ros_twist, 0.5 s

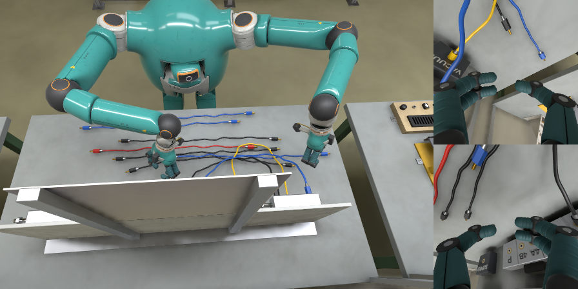R 520 -93 98, 23 -25 -94, 68 73 -3, 27, tips 0 -23 130, 12 21 130, -12 22 130. L 521 440 170, 21 24 -95, -73 68 1, 27, tips 0 23 129, 12 -22 131, -12 -21 130. Base. Camera 825 58 931, -43 6 -90, 7 100 3

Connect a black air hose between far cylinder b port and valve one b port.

right_twist: {linear: {x: -0.058, y: -0.148, z: -0.041}, angular: {x: 0.03, y: -0.05, z: -0.68}}
right_gripper: {position: 0.028}
right_thumb: {thumb_x: 0.000, thumb_y: 0.000, thumb_z: 0.000}
right_index: {index_x: 0.000, index_y: 0.000, index_z: 0.000}
right_middle: {middle_x: 0.000, middle_y: 0.000, middle_z: 0.000}
left_twist: {linear: {x: -0.042, y: 0.042, z: -0.128}, angular: {x: 0.02, y: -0.03, z: 0.72}}
left_gripper: {position: 0.027}
left_thumb: {thumb_x: 0.000, thumb_y: 0.000, thumb_z: 0.000}
left_index: {index_x: 0.000, index_y: 0.000, index_z: 0.000}
left_middle: {middle_x: 0.000, middle_y: 0.000, middle_z: 0.000}
cmd_vel: {linear: {x: 0.000, y: 0.000}, angular: {z: 0.000}}
